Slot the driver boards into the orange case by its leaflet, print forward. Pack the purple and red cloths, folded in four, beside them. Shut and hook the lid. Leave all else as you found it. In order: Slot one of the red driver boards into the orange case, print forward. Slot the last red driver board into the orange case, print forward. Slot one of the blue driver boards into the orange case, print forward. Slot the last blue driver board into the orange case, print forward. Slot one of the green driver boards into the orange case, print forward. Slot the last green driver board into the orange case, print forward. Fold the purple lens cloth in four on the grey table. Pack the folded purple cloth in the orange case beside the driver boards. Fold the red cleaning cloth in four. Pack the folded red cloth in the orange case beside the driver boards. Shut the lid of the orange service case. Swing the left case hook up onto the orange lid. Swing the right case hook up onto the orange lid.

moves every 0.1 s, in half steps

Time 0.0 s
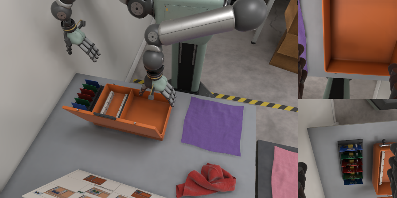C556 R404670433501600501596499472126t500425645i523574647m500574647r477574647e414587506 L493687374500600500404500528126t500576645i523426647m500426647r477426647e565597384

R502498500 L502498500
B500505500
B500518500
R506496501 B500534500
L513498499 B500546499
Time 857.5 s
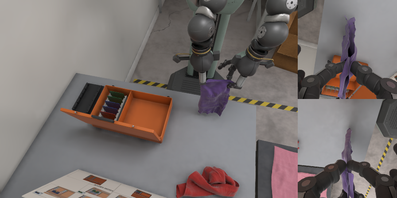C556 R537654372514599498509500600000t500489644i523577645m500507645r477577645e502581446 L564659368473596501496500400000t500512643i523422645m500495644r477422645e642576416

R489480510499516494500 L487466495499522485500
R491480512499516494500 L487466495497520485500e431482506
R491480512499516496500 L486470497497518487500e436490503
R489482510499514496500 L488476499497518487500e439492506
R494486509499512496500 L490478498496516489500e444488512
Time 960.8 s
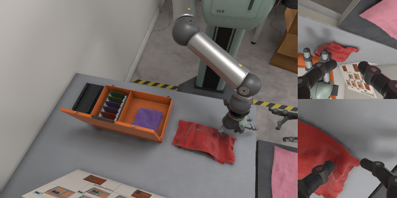C556 R571713342507600498597493523040t500470645i523603629m500528647r477603629e522621401 L618700332425564485520500402033t500526645i523400631m500476647r477400631e714627403

R496500507502536500500 L508496500
R496500507502536499500e502500500 L508496500
R497500505502538500500e508496500 L509496498
R499500506502538500500 L510496500
R500502508502536500500e506506499 L510496500
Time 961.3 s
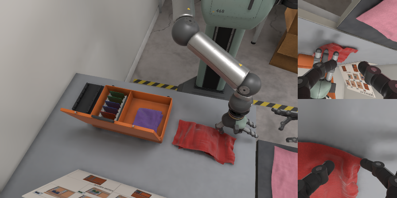C556 R571714344506600497599494488040t500470645i523603629m500528647r477603629e522622401 L621699331425564485520500402033t500526645i523400631m500476647r477400631e714627404

R499500506502536500500e509494498 L506494499
R497504505502532500500 L504498499
R499502504502528499500 L504498499
R499502504502522499500 L504498499
R499500504500516500500
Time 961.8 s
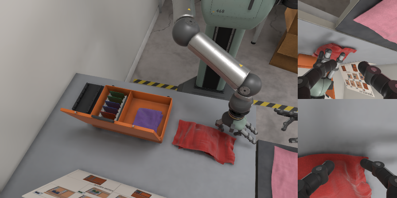C556 R571714344505600498592495460040t500470645i523603629m500528647r477603629e522622401 L623699330425564485520500402033t500526645i523400631m500476647r477400631e714626405

R499500504500510500500 L500498500
R499500504500506500500
L500498502
hold
hold
hold
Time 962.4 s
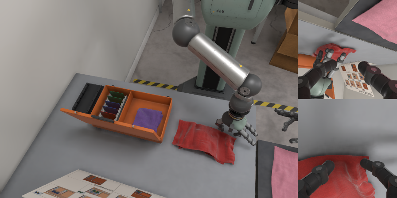C556 R571715344505600498589495455040t500470645i523603629m500528647r477603629e522623401 L623699330425564485520500402033t500526645i523400631m500476647r477400631e714626405

R498508500501514502500e523498497
R497516495503526505500e538504495
R499518494501518504500e535510498
R499518496
R496514499
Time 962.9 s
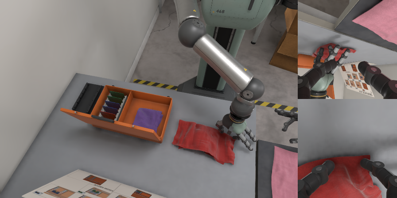C556 R571719342502600499583498445040t500470645i523603629m500528647r477603629e528624400 L624699330425564485520500402033t500526645i523400631m500476647r477400631e714627405

R497508503
hold
R499502504
hold
hold
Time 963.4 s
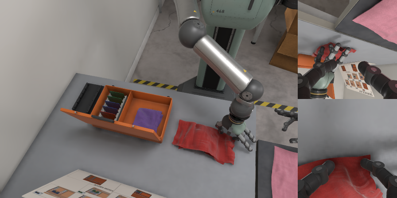C556 R571720342502600499583498445040t500471645i523603629m500528647r477603629e528625400 L623699330425564485520500402033t500526645i523400631m500476647r477400631e714627405

R500502502t500501500m500499500
R502502500t500507499i500497502m500489498r500498502
R504502501t500514496i500494505m500478493r500495504
R504502501t500522493i500494505m500469487r500494505
R504500499t500521493i500494505m500474489r500494505
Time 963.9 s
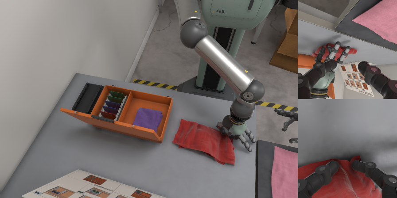C556 R571720342501600499584498445011t500481642i523598633m500509641r477598633e530625400 L623699330425564485520500402033t500526645i523400631m500476647r477400631e714627405

R502498499t500516495i500494505m500485494r500494505
R502498500t500509498i500493505m500495500r500494505
R504498501t500506500i500493504m500498502r500493505
R504498501t500504500i500493504m500501503
R502498500t500502501i500493504m500502503
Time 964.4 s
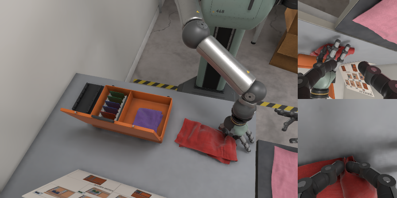C556 R573720341502600499584498445001t500487642i523588640m500505642r477590639e531625400 L623699330425564485520500402033t500526645i523400631m500476647r477400631e714627405

Rt500501501i500493504m500503503r500498501
Rt500500501i500495503m500503502r500499500
Ri500501499m500503502r500502499
R500500502t500500501i500506497r500502498
Rt500499501i500509495m500503501r500503498
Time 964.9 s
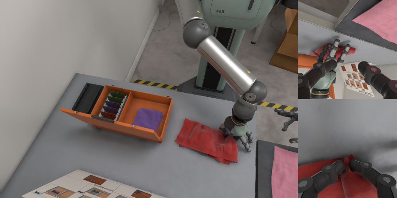C556 R573720341502600499584498445005t500487644i523585642m500509645r477590639e532625400 L623699330425564485520500402033t500526645i523400631m500476647r477400631e714627405

R499500504i500509494r500505496
Ri500508495m500502501r500506496
Ri500507495r500506496
Rt500502500i500505496m500497500r500505496
R500500502t500508497m500487495r500501499
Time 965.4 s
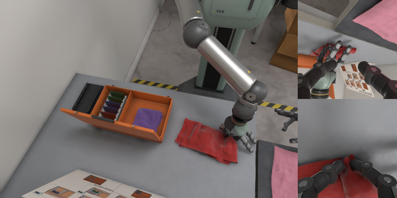C556 R573720341502600499584498445006t500487644i523596635m500510646r477598634e532625400 L623699330425564485520500402033t500526645i523400631m500476647r477400631e714627405

Rt500516493i500500499m500478488r500498501
R501500502t500519491i500499501m500474485r500497502
Ri500498502r500498502
Ri500498501r500499501
Ri500497502r500499500
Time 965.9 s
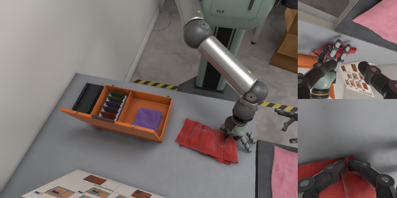C556 R573720341502600499584498445001t500489643i523591639m500507645r477591639e533626400 L623699330425564485520500402033t500526645i523400631m500476647r477400631e714627405

Rt500518491i500497502
Ri500495503r500499501
Ri500497502r500495503
Ri500498501
Ri500498501r500497502
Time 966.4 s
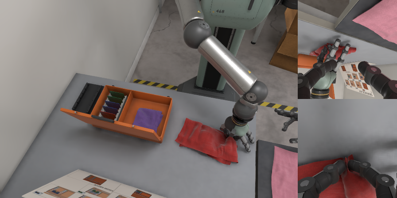C556 R573720341502600499584498445001t500489643i523587641m500507645r477586642e533626400 L623699330425564485520500402033t500526645i523400631m500476647r477400631e714627405

R500494502r500498501
R498486500i500498501
R496478499i500498501r500499500
R496474499i500498501r500499500
R498474500i500498501r500498501
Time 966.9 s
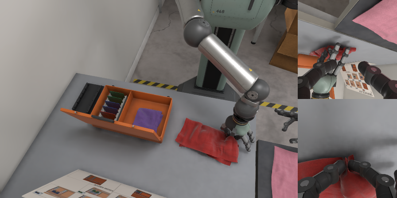C556 R573717340502600499584498445001t500489643i523584643m500507645r477583643e533623400 L623699330425564485520500402033t500526645i523400631m500476647r477400631e714627405

R498476500i500498501r500496502
R498480500i500498501
R498488501i500498501
hold
Rr500498500
Ri500499500
Rr500498500 Lm500499500
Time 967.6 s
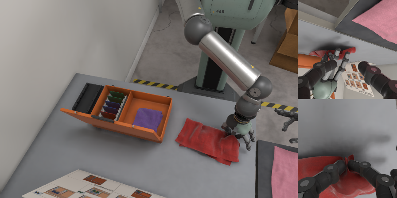C556 R573713339502600499584498445001t500489643i523581644m500507645r477578645e533621400 L623699330425564485520500402033t500526645i523400631m500476647r477400631e714627405

R497496503500498500500i500499500 L500498502
R498494501500494500500i500497501 L502498500
R498488500500488498500 L504500501
R498484500499482498500 L506502501
R494480499498476500500 L506502499
